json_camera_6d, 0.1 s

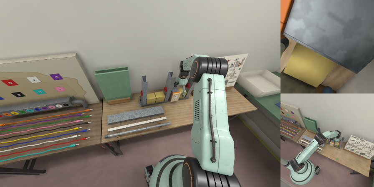R 356 -36 905, 11 65 75, -21 -72 66, 109, tips 0 -70 147, 50 30 147, -51 30 147. Base. Head -12 50. Camera 759, 0 -64 -77
{"arm": {"position": [0.356, -0.036, 0.905], "rotation": [-0.972, 0.228, -0.059, -0.209, -0.723, 0.659], "gripper": 0.109, "thumb": [0.000, -0.070, 0.147], "index": [0.050, 0.030, 0.147], "middle": [-0.051, 0.030, 0.147]}, "base": [0.000, 0.000, 0.000], "head": [-0.208, 0.874]}

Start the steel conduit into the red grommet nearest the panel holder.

{"arm": {"position": [0.356, -0.036, 0.905], "rotation": [-0.972, 0.228, -0.059, -0.209, -0.723, 0.659], "gripper": 0.106, "thumb": [0.000, -0.061, 0.147], "index": [0.053, 0.030, 0.146], "middle": [-0.052, 0.030, 0.146]}, "base": [0.000, 0.000, 0.000], "head": [-0.208, 0.874]}
